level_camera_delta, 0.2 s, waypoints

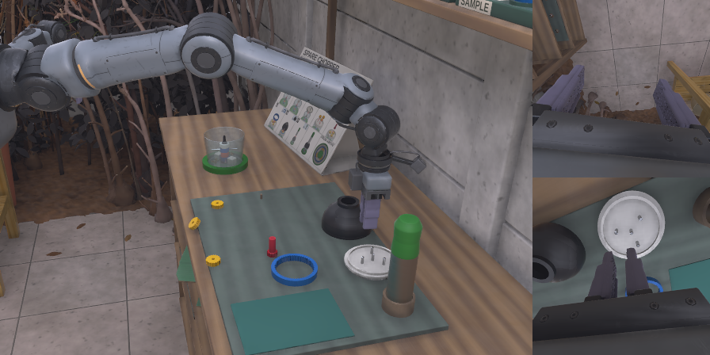R 214 603 1010, 0 100 0, 9 0 -100, 17. L -649 576 1714, 0 100 0, -100 0 3, 94. Base. Camera 716, 0 45 89, 100 0 0

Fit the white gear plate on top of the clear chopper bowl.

R513511481499501500500 L500500500 B500500500
